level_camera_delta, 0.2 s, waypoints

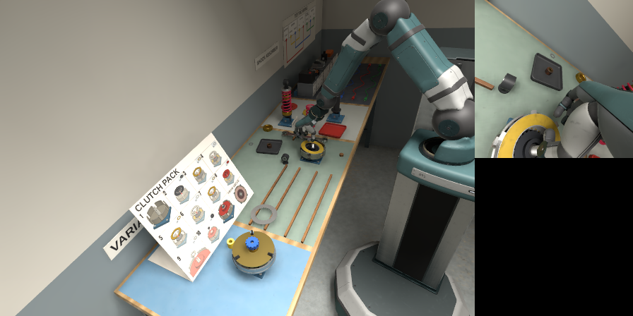R 211 732 1083, 11 99 -7, -67 12 73, 13, tips 17 27 107, 17 67 108, 7 43 74. Base. Camera 809, -8 59 81, 99 13 0

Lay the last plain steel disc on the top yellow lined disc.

R504496504503507507499t500500499i500500500m500500500 B500500500
